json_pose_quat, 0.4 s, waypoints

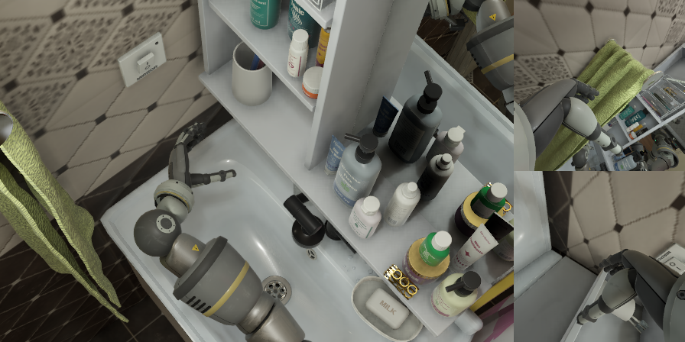R 642 -393 1060, 34 -88 -32, 92 38 -8, 81, tips 12 -8 104, 18 87 105, 3 88 106, -10 88 102, -23 86 87. L 380 -80 1507, 29 -94 -14, -95 -30 6, 81, tips 13 10 103, 18 -89 104, 3 -90 105, -11 -90 102, -24 -88 86. Camera 136 -340 2186, 38 -10 -92, -21 -98 2
{"right": {"position": [0.642, -0.393, 1.060], "rotation": [0.468, 0.430, 0.688, -0.350], "gripper": 0.081, "thumb": [0.012, -0.008, 0.104], "index": [0.018, 0.087, 0.105], "middle": [0.003, 0.088, 0.106], "ring": [-0.010, 0.088, 0.102], "little": [-0.023, 0.086, 0.087]}, "left": {"position": [0.380, -0.080, 1.507], "rotation": [0.403, 0.621, -0.431, 0.516], "gripper": 0.081, "thumb": [0.013, 0.010, 0.103], "index": [0.018, -0.089, 0.104], "middle": [0.003, -0.090, 0.105], "ring": [-0.011, -0.090, 0.102], "little": [-0.024, -0.088, 0.086]}}

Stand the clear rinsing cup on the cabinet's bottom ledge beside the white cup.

{"right": {"position": [0.618, -0.413, 0.968], "rotation": [0.438, 0.481, 0.642, -0.404], "index": [0.017, 0.088, 0.105], "middle": [0.003, 0.088, 0.105], "ring": [-0.010, 0.087, 0.102]}}
